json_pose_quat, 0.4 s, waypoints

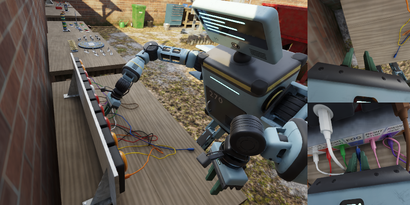R 626 -380 41, 56 0 -83, 0 -100 0, 12. L 466 290 227, 8 -3 -100, -42 -91 0, 32. Base. Camera 779 421 686, -43 -70 -57, -88 47 9
{"right": {"position": [0.626, -0.380, 0.041], "rotation": [0.002, 0.956, 0.000, 0.292], "gripper": 0.012}, "left": {"position": [0.466, 0.290, 0.227], "rotation": [0.007, 0.975, -0.217, 0.043], "gripper": 0.032}, "base": [0.000, 0.000, 0.000]}

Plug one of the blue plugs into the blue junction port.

{"right": {"position": [0.634, -0.379, 0.041], "rotation": [0.002, 0.957, 0.000, 0.291], "gripper": 0.000}, "left": {"position": [0.466, 0.291, 0.227]}}
